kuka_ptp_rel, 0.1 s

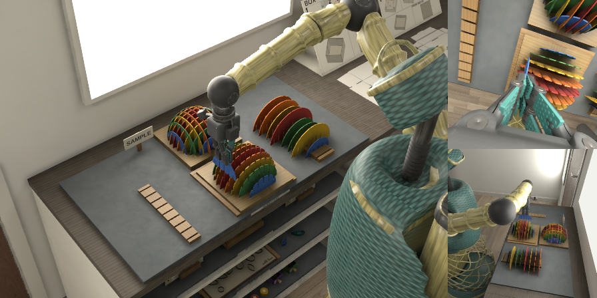R joints 118 13 80 110 115 78 -91, 539 172 920, 0 0 -100, 5 -100 0, 2. Torso joints 450. Base. Camera -450 907 2063, 59 -44 -67, -60 -80 0

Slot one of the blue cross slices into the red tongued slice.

PTP_REL {A1 -0.09, A2 -0.16, A3 -0.27, A4 0.10, A5 -0.40, A6 -0.19, A7 0.19}
GRIP(0.0)
